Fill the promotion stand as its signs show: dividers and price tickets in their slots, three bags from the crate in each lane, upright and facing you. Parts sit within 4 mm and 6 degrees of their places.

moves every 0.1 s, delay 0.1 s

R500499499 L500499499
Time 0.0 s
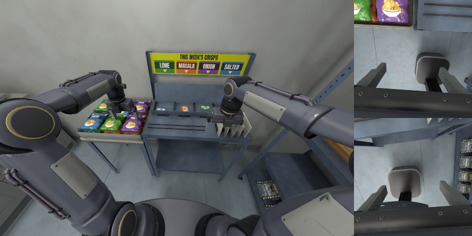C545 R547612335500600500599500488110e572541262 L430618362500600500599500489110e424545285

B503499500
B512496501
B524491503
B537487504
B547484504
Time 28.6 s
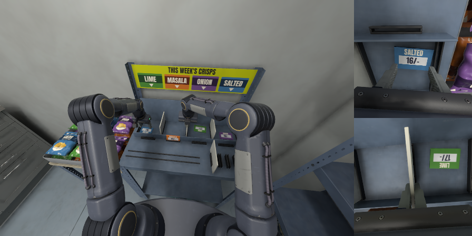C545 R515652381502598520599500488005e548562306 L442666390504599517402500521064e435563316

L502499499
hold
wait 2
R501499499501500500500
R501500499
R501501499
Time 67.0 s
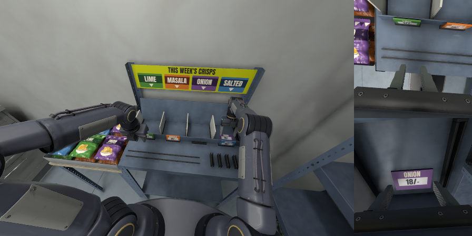C545 R584667373496593463599500489090e568586320 L451632338502598518599500488030e422540263

hold
hold
hold
R500504500500501500500
R500510501
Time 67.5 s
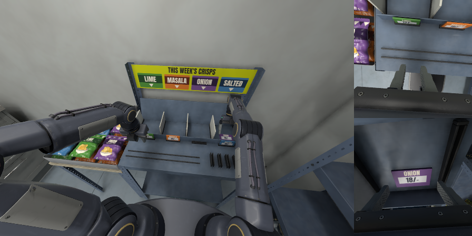C545 R585666373495590457599500489100e568598324 L451632338502598517599500488030e422540263

R500514502500501500500
R499514501
R499512500
R500508499500501500472
hold
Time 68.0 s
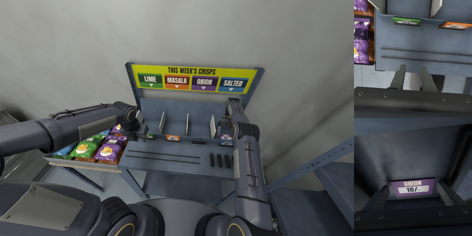C545 R584672374495590456599500488100e569603325 L451632338502598517599500488030e422540263

hold
hold
hold
hold
R500498499
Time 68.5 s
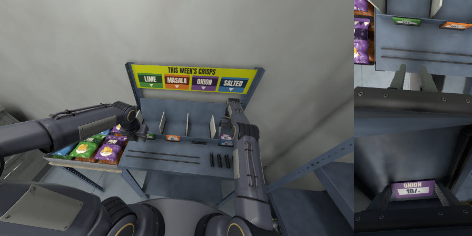C545 R585673374494590456599500487089e569604325 L451632338502598517599500488030e422540263

R500491499501500500500
R500481499502500500500
R500466500505499499500
R500453500509499499500
R500441502513500499500
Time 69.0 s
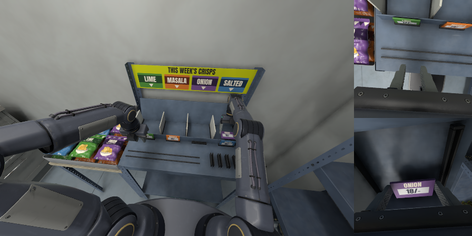C545 R585663375495592461599500488089e569597324 L451632338502598517599500488030e422540263

R500435502515500498500
R500433503516500498500
R500433503516500498500
R501431503517500499500
R500432503517500498500
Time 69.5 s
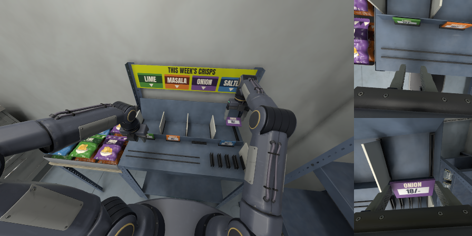C545 R585630377498599488599500488089e568569309 L451632338502598517599500488030e422540263

R497436501517500498500
R491442499516500498500
R478456492516500498500
R464472484516500498500
R451486477517500498500
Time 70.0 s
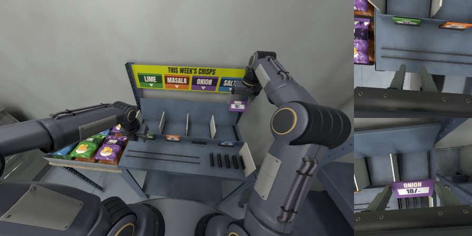C545 R579602376502598517599500488089e566551291 L451632338502599517599500488030e422540263

R444493473517500499500
R440498471517500499500
R441499472516500498500
R443502473516499498500
R449507476516499498500
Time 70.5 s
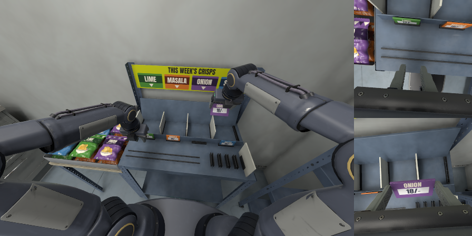C545 R552599364506589544599500488089e565539262 L451632339502598517599500488030e422540263

R462521482516500499500
R475534489516500499500
R489541496514500499500e487498499
R496542499512500499500e476497504
R500540500511500499500
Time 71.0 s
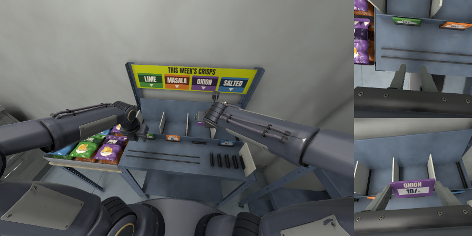C545 R534613357508572569599500488089e564537254 L451632339502598517599500488030e422540263

R501535500510500499500
R501530500508500499500
R501527500507501499500e477503520
R501527500507501500500e492505528
R501529501508500500500e497509537
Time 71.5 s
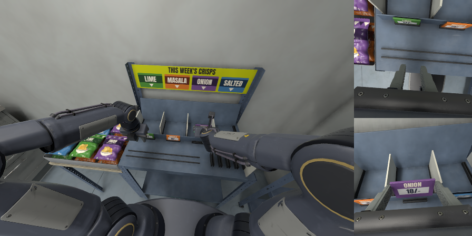C545 R535631358510561579599499488089e548537261 L451632339502598517599500488030e422540263

R501539502511499499500e493518555
R499548503513499499500e492530573
R498548504511499500500e496539575
R499541505508499501500e501540563
R500527504e504530541
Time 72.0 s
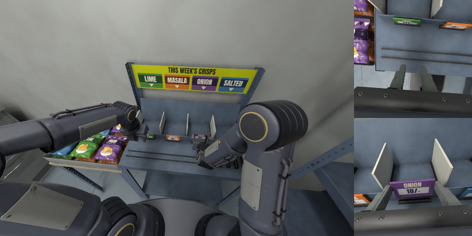C545 R535653359511546588599499488089e545549290 L451632339502598517599500488030e422540263

R501515502e505518522
R501506500e503508509
Re501503503
hold
hold
R501500500
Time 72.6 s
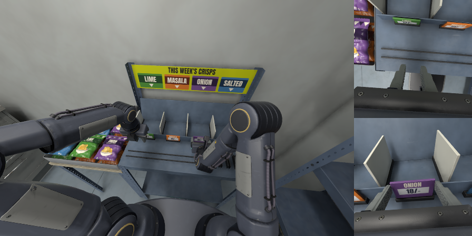C545 R535660361510544589599500489089e546558302 L451632339502598517599500488030e422540263

R501501500e504502502
R501502499499501500500e507503503
R501502499e508503503
Re508503503
R501501500
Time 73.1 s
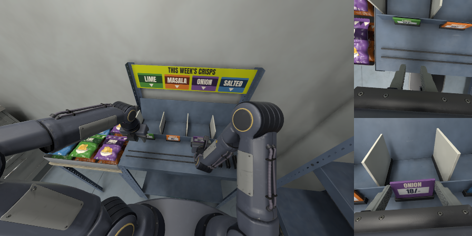C545 R535661361511545589599500488089e549559303 L451632339502598517599500488030e422540263

Re509504504
R500500499
R500500498e509504503
R500501498e509505504
R501502499e509506505
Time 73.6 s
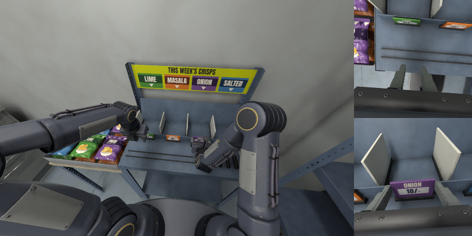C545 R535661361511545589599500488089e552560305 L451632339502598517599500488030e422540263

R501503499e508506506
R500504499e507507506
R500505499
R500504499
R500502499
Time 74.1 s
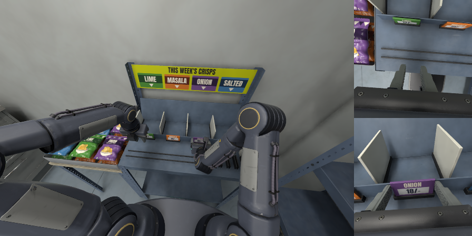C545 R535663361511545589599500488089e556564308 L451632339502598517599500488030e422540263

hold
hold
R501500499500500500513
hold
hold
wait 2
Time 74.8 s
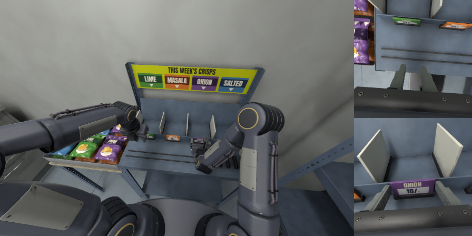C545 R535664361511544589599500488099e556565308 L451632339502598517599500488030e422540263

hold
R499496496
R499490490
R498481482499500500460
R498471473496500500460
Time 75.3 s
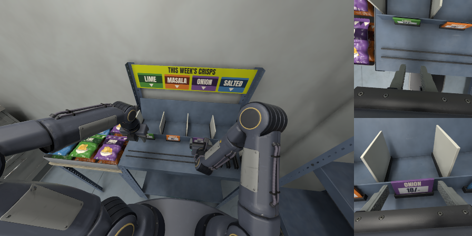C545 R535661358511545589599500488102e556563307 L451632338502598517599500488030e422540263

R499462468491500501460
R502457464485500501500
R510461465482500502460
R521470469482500502460
R531481476483500502466
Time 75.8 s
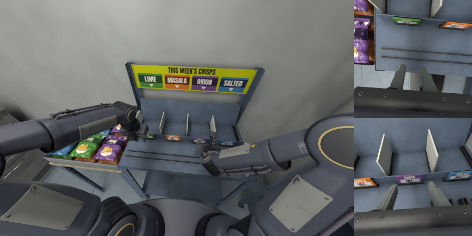C545 R537643342510563577599499488062e566543275 L451632339502598517599500488030e422540264

R537489481484500502500
R539495485486500502500
R542498486486500502500
R542498486487500502500
R541498485487499501500
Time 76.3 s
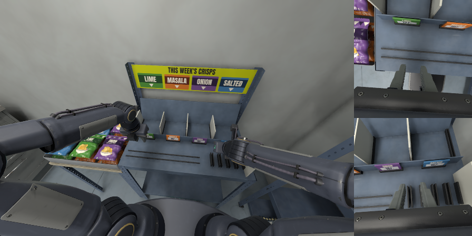C545 R557638333507581558599500488030e577541246 L451632339502598517599500488030e422540264

R541498484487499501500
R548497482484500501500
R556496479481500502500
R555501479482499502500
R547508482485499502500
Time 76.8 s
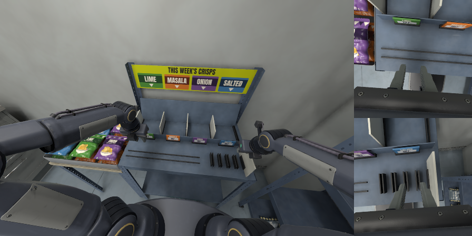C545 R582637324504594534599501488030e578541237 L451632339502598517599500488030e422540264

R532514487489499500500
R516517493494500500500
R505513497
hold
hold
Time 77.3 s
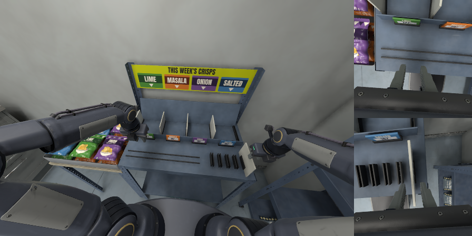C545 R594644320502598521599501488030e578541245 L451632339502598517599500488030e422540263

hold
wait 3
R499500500
hold
hold
hold
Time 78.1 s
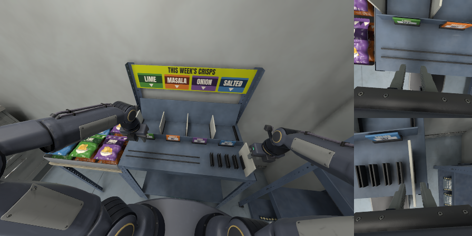C545 R593644320502598521599500488030e578541245 L451632339502598517599500488030e422540263

R500505498
R500513498
R500521498
R500524498
R499522498
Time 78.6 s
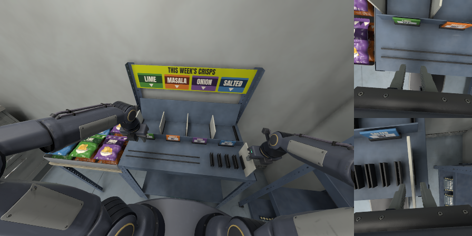C545 R593650320502598521599500488030e578541249 L451632339502598517599500488030e422540264

R499517499500500500470
R500509499
hold
hold
hold
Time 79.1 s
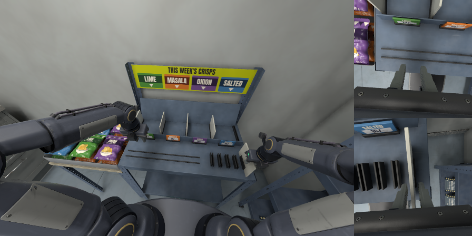C545 R593657319502598521599500488015e579542255 L451632339502598517599500488030e422540263

hold
R500498499
R500488499
R500476500
R500466504
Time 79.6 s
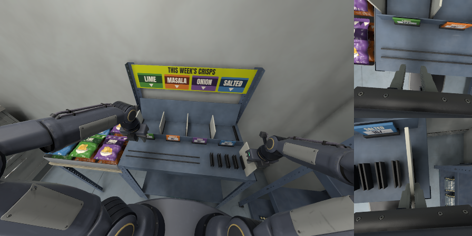C545 R593653319502598521599500488005e579542254 L451632339502598517599500488030e422540263

R501463512
R504471529
R507482545
R509494558
R510499565e497512560
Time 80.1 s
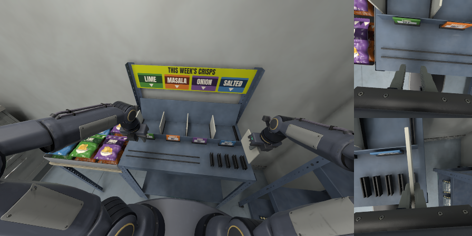C545 R596640334502598520599501488005e578542254 L451632339502598517599500488030e422540264

R511501566
R511501567
R510506558
R508511548
R505518529
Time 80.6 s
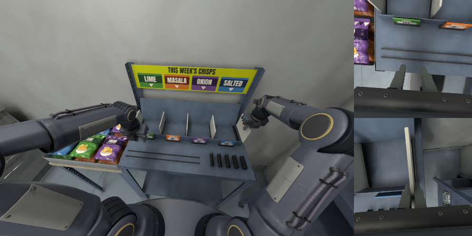C545 R601642367502598520599501488005e578551284 L451632338502598517599500488030e422540263

R503523511
R501521500
R500514497
R500506497
R500502498
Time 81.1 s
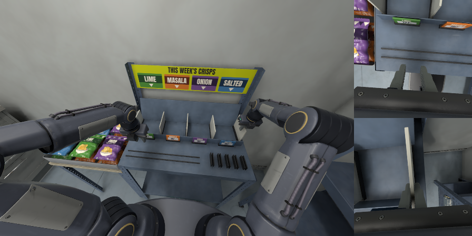C545 R602652372502598521599500488005e579558293 L451632338502598517599500488030e422540263

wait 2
R500499499
R500501499500499499500
R500502500
R499502500
hold
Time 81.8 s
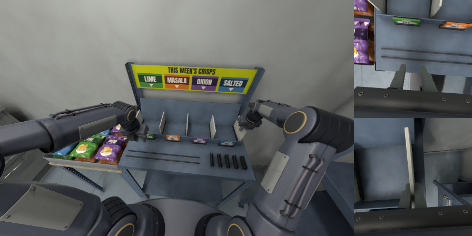C545 R602653372503598521599500489005e579558294 L451632338502598517599500488030e422540263

R500500499
hold
R499500499
R499501498
R499502499
R500503499
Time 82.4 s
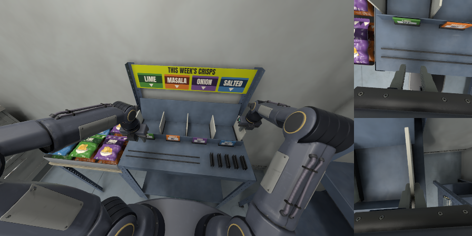C545 R602653372503598521599499489005e579558294 L451632339502598517599500488030e422540263

R500503500
R500504499
R500505499
R500505499
R500503499
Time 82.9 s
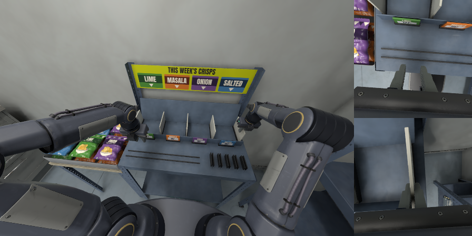C545 R602656372503598521599500489005e580559295 L451632338502598517599500488030e422540263

hold
R500499499
hold
hold
hold
hold
hold
R500499499500500500524
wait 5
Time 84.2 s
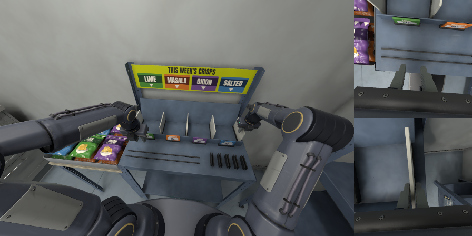C545 R603656372503598521599500489018e580559295 L451632338502598517599500488030e422540263

R499499499
hold
R499492499 L503505501498500500540
R500479499 L508515504495501501540
R496468498500500500540 L515528509492502502540
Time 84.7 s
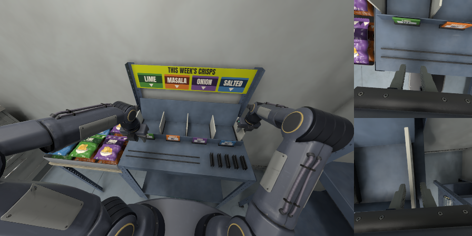C545 R602655372503598521599500489029e580559295 L451632339502599516599500488030e423540264

R489463496499500500540 L521539512489503502540
R476469492497499500540 L524547515486504502540
R462487487495498500540 L525548515486504502540
R448500483494498500540 L523544514487504501540
R441507481494498501540 L518534510490503501537
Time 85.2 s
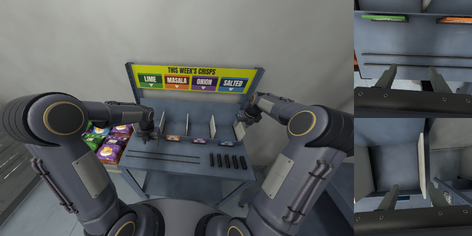C545 R593642369502598517600499490066e575553289 L462653345498600495598501483073e439544292

R438506480494498501529 L511521506494502501500
R438503480493498500500 L505509502
R436501479493497500500
R438500479493497501500 L499499499500500499500
R439501480493498501500
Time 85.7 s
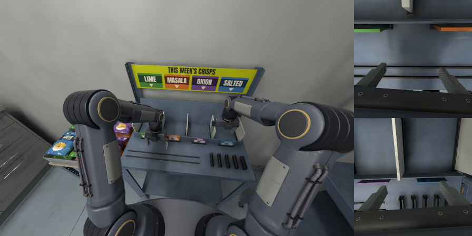C545 R561644359502600506600499494109e564548287 L468663349497599485598500479110e446551305

R438502480493498501500 L500499499500500500500
R441508481494497500500
R442517481493497500500 L500499499
R447526483493498501500
R451533484494498501500
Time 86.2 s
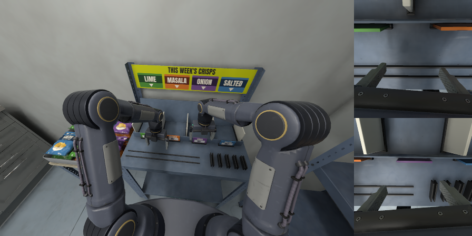C545 R530648350501600494600499499109e551549290 L468663349497599485598500479110e446551305

R458532486495498501500
R467526488496498501500
R478517492497499501500
hold
R498501499
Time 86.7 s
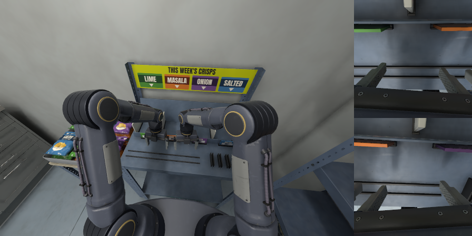C545 R510663344500599485600500502109e540556299 L468663349497599485598500479110e446551305

hold
hold
hold
R501499499
R502499499
hold
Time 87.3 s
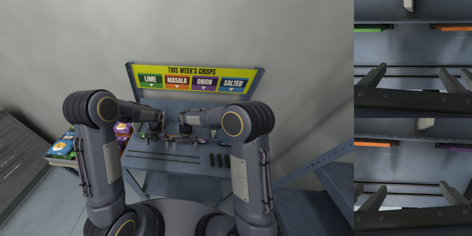C545 R509663344500599484600500502109e539556299 L468663349497599485598500479110e446551305

hold
hold
B500502500
B500506500
B500514500
B500522500
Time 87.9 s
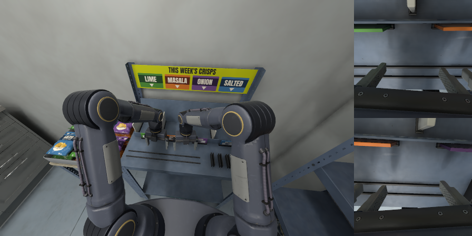C545 R509663344500599484600500502109e540556299 L467663349497599485598500479110e446551305

B501529500
B501535500
B501542500
B500548500
B500554501
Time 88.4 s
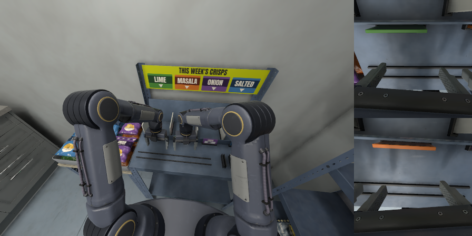C545 R509663344500599484600500502109e542556299 L467663349497599485598500479110e448551305

B501559501
B501564500
B501567500
B501570500
B501573501
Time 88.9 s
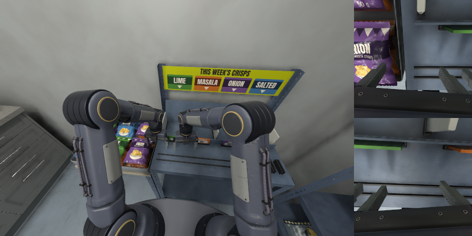C545 R510663344500599484600500502109e543556299 L468663349497599485598500479110e450551305

B501575501
B501576501
B501574500
B501573500
B501572500
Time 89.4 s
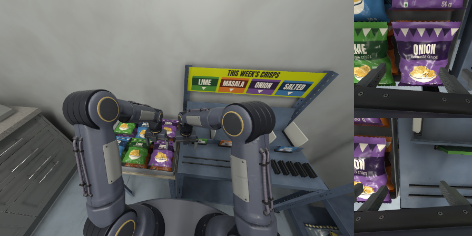C545 R510663344500599484600500502109e544556298 L468663349497599485598500479110e450551305

B501572500
B501567500
B501564501
B501559501
B501554500
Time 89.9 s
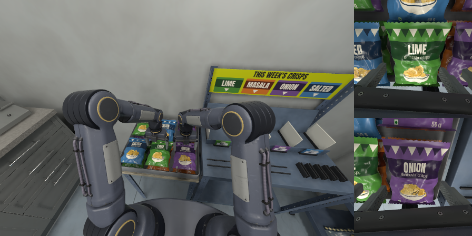C545 R510663344500599484600500502109e543556299 L468663349497599485598500479110e450551305

B501549500
B501544500
B501537500
B500530500
B500522500
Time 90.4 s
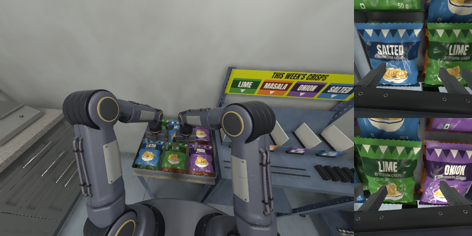C545 R510663344500599484600500502109e540556299 L468663349497599485598500479110e447551305

B500514500
B500507500
hold
hold
hold
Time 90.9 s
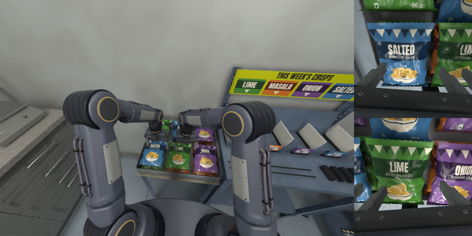C545 R510663344500599484600500502109e540556299 L468663349497599485598500479110e446551305

hold
R500498512 L500498511
R500497526 L501497525
R499497543 L501497541
R498496553 L501497551
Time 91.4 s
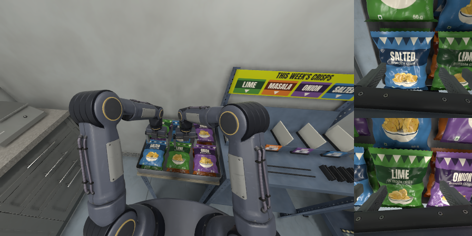C545 R510662351500599484600500502109e539558302 L468662356497599485598500479110e447553308

R499495559 L500496557
R499495559 L500495559
R498499554 L500495559
R498504545 L500496558
R500509530 L501500552
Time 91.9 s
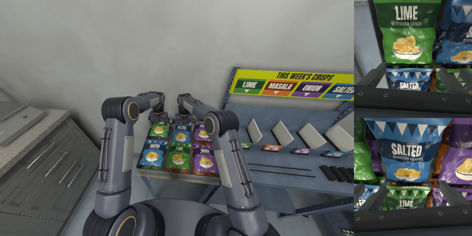C545 R509661380500599484600500502109e534578317 L468661385497599484598500479110e452568323

R500511514 L501505542
R500507505 L501509527
R500502501 L500511513
L500507504
hold
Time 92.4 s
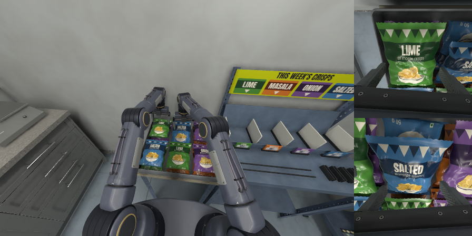C545 R509665386500599484600500502109e532590322 L468665401497599484598500479110e456589334

hold
hold
R512498500500501500500
R526496503500503500500
R541493506500505500500 L501499499
R549492507500505500500
